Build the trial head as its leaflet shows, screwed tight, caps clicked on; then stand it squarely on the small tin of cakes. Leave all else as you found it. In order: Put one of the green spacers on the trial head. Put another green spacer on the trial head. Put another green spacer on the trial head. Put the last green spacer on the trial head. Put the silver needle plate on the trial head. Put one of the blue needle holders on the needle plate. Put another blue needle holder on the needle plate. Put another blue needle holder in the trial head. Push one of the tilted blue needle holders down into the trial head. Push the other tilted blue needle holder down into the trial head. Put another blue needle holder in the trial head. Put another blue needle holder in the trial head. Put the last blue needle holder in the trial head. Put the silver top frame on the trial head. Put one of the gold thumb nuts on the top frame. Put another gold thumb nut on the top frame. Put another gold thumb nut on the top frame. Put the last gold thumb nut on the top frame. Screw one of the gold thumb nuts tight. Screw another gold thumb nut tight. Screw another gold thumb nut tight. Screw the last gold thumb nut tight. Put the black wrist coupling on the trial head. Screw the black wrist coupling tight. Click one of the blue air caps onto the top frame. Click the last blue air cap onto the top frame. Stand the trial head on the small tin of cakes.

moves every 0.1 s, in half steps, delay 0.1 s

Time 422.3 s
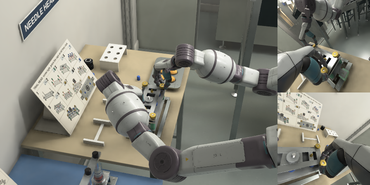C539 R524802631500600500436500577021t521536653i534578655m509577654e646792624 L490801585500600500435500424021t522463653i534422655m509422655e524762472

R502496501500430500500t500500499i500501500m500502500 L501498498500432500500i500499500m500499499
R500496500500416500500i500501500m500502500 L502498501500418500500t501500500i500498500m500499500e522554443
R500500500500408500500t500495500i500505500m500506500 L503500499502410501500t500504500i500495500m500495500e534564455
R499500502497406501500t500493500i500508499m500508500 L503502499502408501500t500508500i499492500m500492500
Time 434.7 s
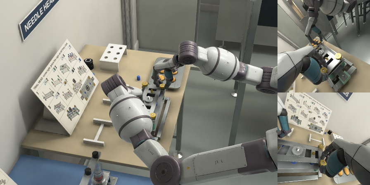C539 R524802631499600499426500567020t521538653i534579654m509578654e650792625 L490801585499600500447500415019t522462653i534423655m509422654e524765468

R498498499501516498500t501506498i499497499m500498499 L501498503498516499500t500494498i500503499m500502499
R500498500501492498500t500501500i500501500m500501500 L502496501498492499500t500499500i500499500m500499500
R499496502503468499500t500499500 L502496501500468500500t500500499
R499494502503446499500i500501500m500501500 L502496501500448500500t500500499i500499500m500499500
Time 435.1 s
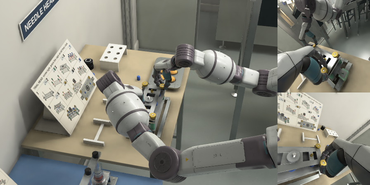C539 R523802631500600500436500577021t520537653i534579654m509578654e646793623 L490801585500600500436500423021t522463653i534423655m509421654e524762472

R501496503500430500500t500500499i500501500m500501500 L500498500500432500500t500500499i500499500m500499500
R501498503500418500500t500500499i500502500m500502500 L500500500502420501500t501500500i500498500m500498500
R501500503499412502500t500495500i500506500m500506500 L503502499502412501500t500504501i499494500m500495500e531560451
R501498503497410501500t500492500i500507500m500507500 L503502499502410501500t500508501i499491500m500493500e545570474
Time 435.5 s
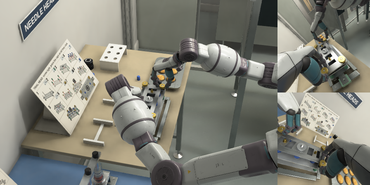C539 R524801631501600501407500537024t521536653i534581654m509580654e654787631 L490801585500600499479499402024t522465653i534420655m509420654e526769461

R501500503497410501500t500494500i500504500 L502502501502410501500t500506500i500493500
R498500503497408501500t500497500 L500500500501408503500t500503500i500497500
R498502503497408501500m500501501 L500502500501408503500
R499500502497416501500e451478506 L502504501501418503500
